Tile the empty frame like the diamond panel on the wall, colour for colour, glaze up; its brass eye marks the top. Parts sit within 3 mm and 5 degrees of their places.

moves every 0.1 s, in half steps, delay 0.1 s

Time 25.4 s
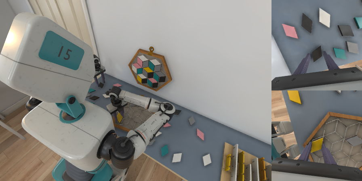C546 R469702373500600500579500562043e539642346 L417706467500600500434500425058e359632420

R500510500 L500510500
R500508500
R500506500
hold
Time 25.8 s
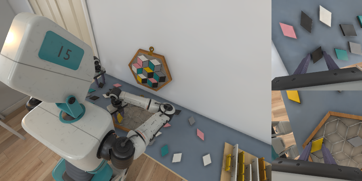C546 R469703373500600500579500562043e539643346 L417709467500600500434500425058e359634420

hold
hold
R500500500
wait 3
R500500500500500500515 L500500500500500500483
hold
hold
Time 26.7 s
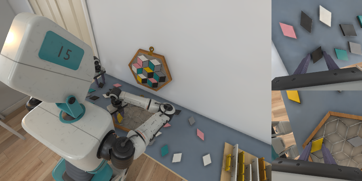C546 R469703373500600500579500562043e539643346 L417709467500600500434500425058e359634420

hold
R500496500 L500496500500500500490
R500484500 L500482500
R510470500 L505464496500502500500
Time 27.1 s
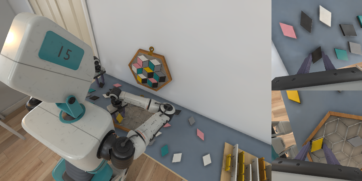C546 R469703373500600500579500562058e539643346 L417709467500600500434500425043e359633420

R537456499502504501500 L514444487500508500500
R563454500502508501500 L525438474500514500500
R583468499503510502500 L541446458500520500500
R592482501503510502500 L552464446500524500500
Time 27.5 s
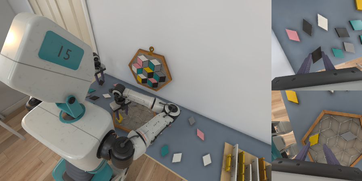C546 R477695373499600501581500559058e545639341 L420698464500600500430500429043e358629420

R596492498503512502500 L558478441500526500500
R598498500503512502500 L562490438500524500500
R597500501503512502500 L562496438500524500500
R597500501504512501500 L561500437498526499500
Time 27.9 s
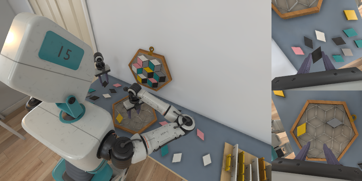C546 R498692373497600504585500552058e556638322 L432692451500600501418500443043e363627421

R598500500504512501500 L561500437497524501500
R598500500504512501500 L561500437499524502500
R598500500504512501500 L562500436500524500500e549492503
R598500500504512501500 L561500437498524499500
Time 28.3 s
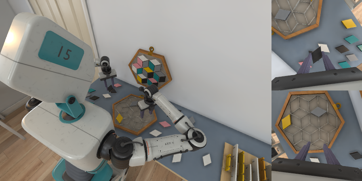C546 R520692373496600508590500544058e562637305 L446692437499600500408499460043e373627422

R597500501504512501500 L562500438498526499500
R598500500504512501500 L562500438499526497500
R599500501504512501500 L562500438501524498500
R598500500504512501500 L561500437500524500500
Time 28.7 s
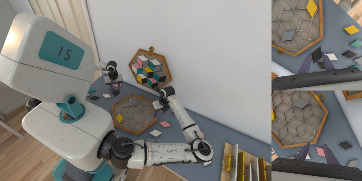C546 R542692373495599511593501536058e563636293 L460692423500600500402500479043e385626422

R598500500504512501500 L561500437500524500500
R597500501506512499500 L562500438498524499500
R599498501506512499500e500494490 L562500438498524499500
R599500501506512499500e501490498 L561500437500524500500
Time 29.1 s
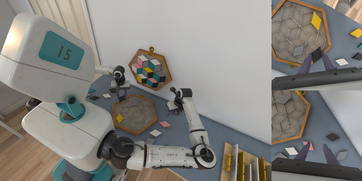C546 R563692373495599515596501527058e563636289 L474692409500600500400500497043e400626420

R597500501506514499500 L561500437501524498500
R597502501504514501500 L562502438499524497500
R597506501506512499500 L561504440498524499500
R590518499506512499500 L557512442500524500500
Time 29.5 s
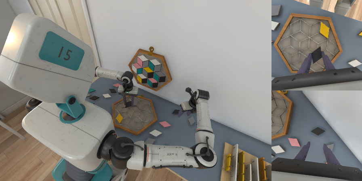C546 R585692373496598519599501517058e563635290 L488693395500600500401500516043e415627413

R575530501506512499500 L549522451501524498500
R552536502504510498500 L535526463501522498500
R527530504504506498500 L518522481500514500500
R509520501501504498500 L507516493498508499500
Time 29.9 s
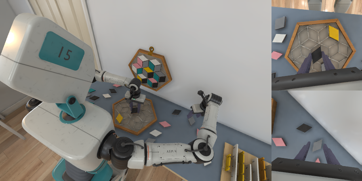C546 R602698373497597523600501509058e563637295 L498697384500600500406500534043e426629406

hold
hold
R500500500
hold
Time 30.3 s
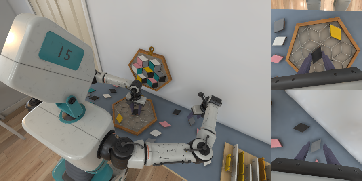C546 R603700373498597524600500507058e563638295 L499699383500600499407500537043e427630405

hold
R496514499500498500500 L498508499502500501500
R492528497 L499514497
R494532498 L499516497
R498530499 L498516499
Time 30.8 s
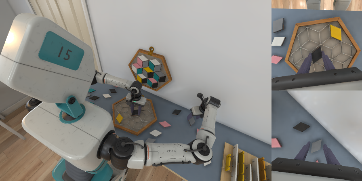C546 R602704373498597524600500508058e563639294 L499701383500600500407500537043e427631405

R498520499 L499512502
R500510500 L500506500
L500502500
hold
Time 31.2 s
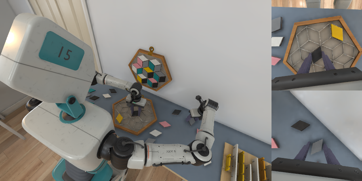C546 R602708373498597524600500508058e563640294 L499703383500600500407500537043e427632405

R500500500500498500483 L500500500500500500516
hold
hold
hold
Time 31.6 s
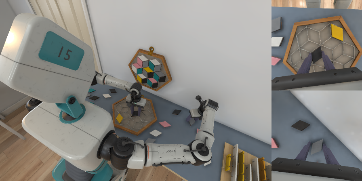C546 R602708373498597524600500509044e563640294 L499703383500600500407500537043e427632405

hold
R500500500500500500497
R500498500500500500490 L500498500
R500484500 L500484500
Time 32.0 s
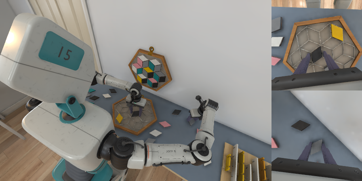C546 R602708373498597524600500509043e563640294 L499703383500600500407500537059e427632405

R497466501500502500500 L497468505
R484446506501504498500 L480456525497494501500
R465434512500506500500 L460454548496486502500
R440442519500510500500 L446466564494476501500
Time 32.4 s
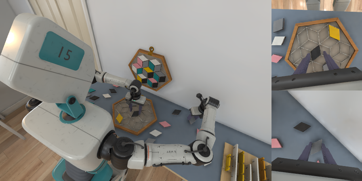C546 R601701373499597524600500507043e563638293 L497697385500600500406500535059e425629407

R421460526500512500500 L440482573493472503500
R412478529501514503500 L438492576492470502500
R409490529501514503500 L436498578492470502500
R406498530499512502500 L435500576492470502500
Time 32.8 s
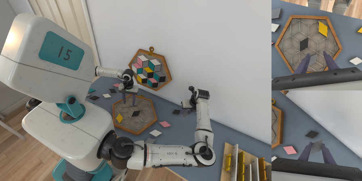C546 R585692379501597524600499498043e563636291 L484692401500600494401501516059e410627416

R408500531499512502500 L436500575492470502500
R408500531500514500500 L438500576492472502500
R408500531502514501500e498498530 L438498579493472500500
R407500528501514503500 L438498579493470500500
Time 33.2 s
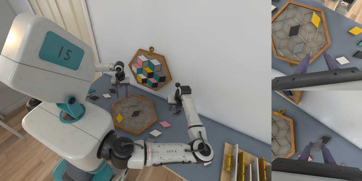C546 R564691385504597524599499488043e563637295 L470692418501599488400500493059e394629421

R408500531499514502500 L439502577493470500500
R408502531500512500500 L440508575493470500500
R409500529500512500500 L441514574494470498500
R409504529501514503500 L449524562494472498500
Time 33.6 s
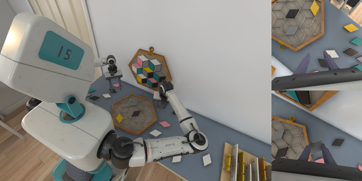C546 R543692392506597523597500478043e562637305 L456692435505598482405500470059e382630423

R412510529501514503500 L461534549495474497500
R422520524500512500500 L479532530497480498500
R437526520500512500500 L492522512498488499500
R462524513502510501500 L502512501
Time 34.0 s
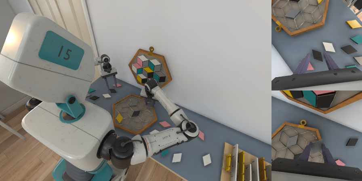C546 R524694398508597523595500468043e557640319 L447698446511597479412500452059e375634423

R485520504 L500504500500498500500
R496512499500502500500
hold
hold
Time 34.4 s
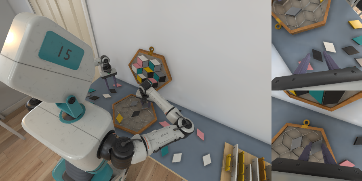C546 R519698400509597523593500463043e555642323 L447700446512597479414500450059e374635422

hold
hold
R503506502 L502514501500498500500
R503514502 L502530501500496500500
R502518501 L501536498500496500500
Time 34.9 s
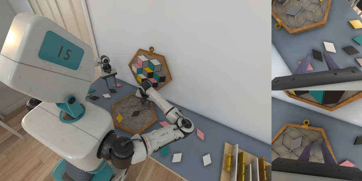C546 R519699400509597523593500463043e555642323 L447701446512597479414500449059e374635422

R502514501 L501530498
R502510501 L500520500
R500508500 L500512500
hold
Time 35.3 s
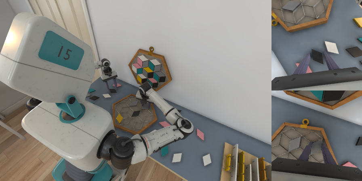C546 R519702400509597522593500463043e555644323 L448708446513597480415500448059e374638422

hold
R500500500500502500515 L500500500500500500482
Re502490501
hold
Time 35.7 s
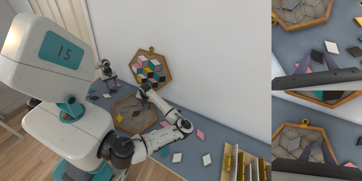C546 R519703400509597523593500462043e555644323 L448708446513597480415500448059e374639422

hold
L500498500
hold
R500496500 L500496500500500500490
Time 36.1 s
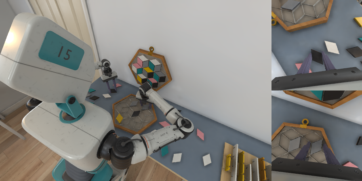C546 R519703400509597522593500462058e555643323 L448708446513597480415500448044e374639422

R500484500 L500484500e497484501
R504470498500498500500 L501468498
R522460486499492502500 L509448487500494500500
R544456472497486501500 L518436471500486500500
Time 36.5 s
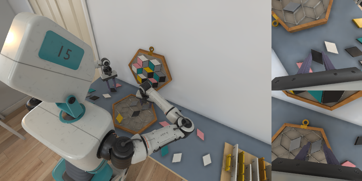C546 R520699400509597522593500463058e556641323 L448705446513597480415500448043e374636422

R562466460494482501500 L531442451500480500500
R572480455494478501500 L542458436499474502500
R578492454494474501500 L549476427497472501500
R579498453494474501500 L552490422498472499500
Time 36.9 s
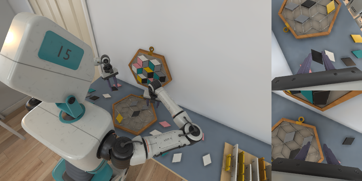C546 R532692392505598521597500476058e560637311 L454693436515597482424500435043e374631423

R577500451494474501500 L552496422498472499500
R577500451493474500500 L549498422500472500500
R579502453493474500500 L549500422500472500500
R577502451493474500500 L551500423498474499500
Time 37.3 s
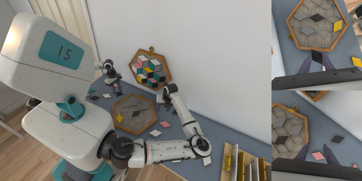C546 R550691382501599517600500496058e563636297 L466691419519597486439500421043e378630423

R577502451494474498500 L551500423498472499500
R579500453494474498500 L549500422500472500500
R579500453494474498500 L550500420500472500500e557484491
R579500453494474498500 L549500422498472499500
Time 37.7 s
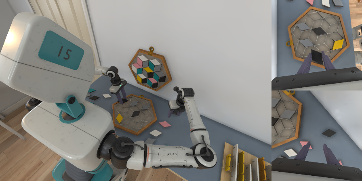C546 R568692371498599512599500516058e563635288 L477691402521597490457500410043e389629422

R580500451494474498500 L551498423498472499500
R579500453495474497500 L549500422500472500500
R579502453495474497500 L551500423500472500500
R580504451495474497500 L551500423498472499500
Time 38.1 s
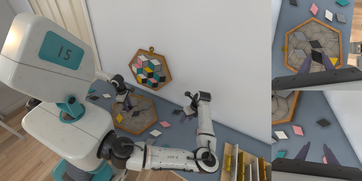C546 R585692360497600507594500535058e563634285 L488692384523597495478500403043e404626418

R577508451493474495500 L548504424499472497500
R575516455493474495500 L547510425501472498500
R563528461495474497500 L542518436500474500500
R549536471496478495500 L533524450498476499500
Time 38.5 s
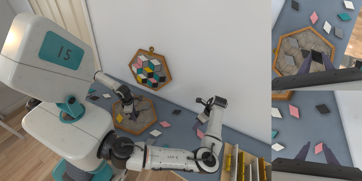C546 R603694350497600503585501553058e563634286 L499693367524597500499500400043e421624409

R527532485496484495500 L519524469498482499500
R511522495498488496500 L508520488500488500500
R504512498 L502512497
hold
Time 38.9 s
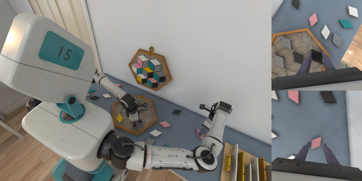C546 R610700345500600500577500564058e563636287 L504698360523597503513500401043e429626403

hold
hold
hold
R496514499e501494496 L502506501
R492528497 L504512501
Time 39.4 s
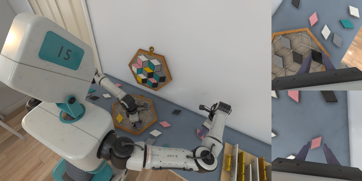C546 R610701345500600500577500564058e563636286 L504698359523597503514500401043e429627403

R495532497500502500500 L503516499
R498530499 L500516500501498498500
R500520500 L500512500
R500510500 L500508500500500500500
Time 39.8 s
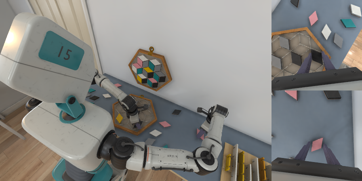C546 R609707345500600500577500564058e563636285 L505701359524597504514500401043e430628403

R500504500
hold
R500500500500500500483 L500500500500500500515
R500500500
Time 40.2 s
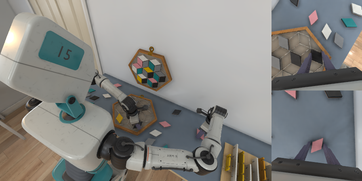C546 R609709345500600500577500564058e563637285 L505703359524597504514500401043e430629403

hold
hold
hold
hold
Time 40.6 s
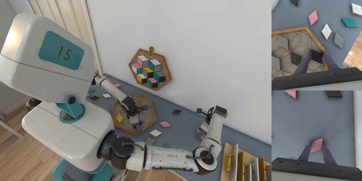C546 R609709345500600500577500564043e563637285 L505703359524597504514500401058e430629403

R500498500500500500490 L500496500
R500484500 L499484502
R496464502 L494468505
R482442509 L475458522500498500500
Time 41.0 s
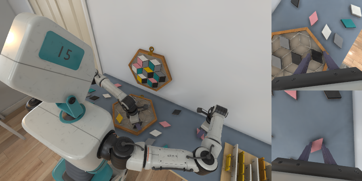C546 R609706345500600500577500564043e563637285 L505700360524597504514500401058e430628403

R464430521 L454454539500496500500
R438442533 L436466553500494500500
R420462542 L428482562500494500500
R413480549 L424494564499494502500
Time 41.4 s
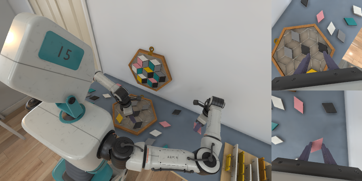C546 R598694350501600500577499564043e563634284 L493692369524597505518500402058e420623410

R409494551 L423498566499492502500
R407500550 L423500566499492502500
R408500548 L423502566500492500500
R409500551 L423502566502492501500
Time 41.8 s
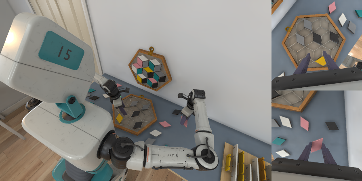C546 R578692361501600500577499564043e563634288 L476691384524597505523499403058e399623419

R409500551501502503500 L423500566501492503500
R408500548 L423500566501494503500e402498505
R408500548 L423500566499494502500e400496497
R409500551e493498559 L423500566500492500500
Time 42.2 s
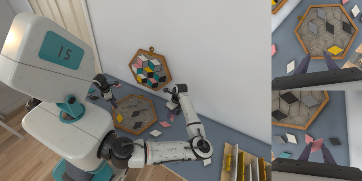C546 R558692372500600500578500563043e563636297 L459691398524597507528500404058e376624422

R409500551 L423500566502492501500
R409498551500500500500 L424500564501492503500
R410500549 L424500564499492502500
R408500548 L423502566500492500500
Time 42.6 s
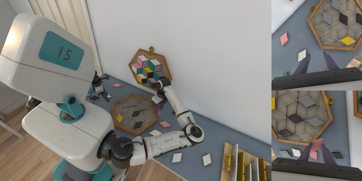C546 R537692384500600500578500563043e560636311 L441691413523597508534500406058e354625419

R407500550 L423500566502492501500
R409500551 L423500566502492501500
R410500549502502501500 L423500566502492501500e441500462
R410500549 L423500566499492502500
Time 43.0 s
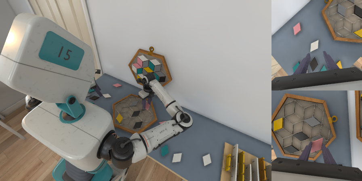C546 R516692395500600499578500563043e553637328 L424691428523597510540500408058e336627410

R410500549 L424502567500494500500
R409504551 L423508566502494501500
R413508549 L427514564502492501500
R423516541 L439526553500492500500
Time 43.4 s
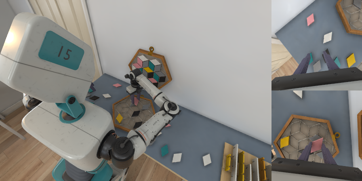C546 R496693406500600500578500562043e542637344 L407692442522597511544500410058e325628402

R437524534 L453536540500492500500
R464526521 L471532524502494501500
R484522509 L489524509
R496512502
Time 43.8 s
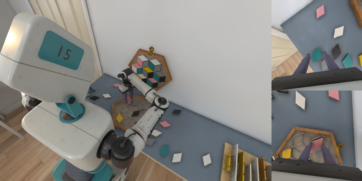C546 R485698412500600500578500562043e531639353 L398699450522597512548500413058e322630399

R500504500
L500500500
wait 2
R502506501500502500500 L501516503500498500500
R502514501 L502530504500496500500
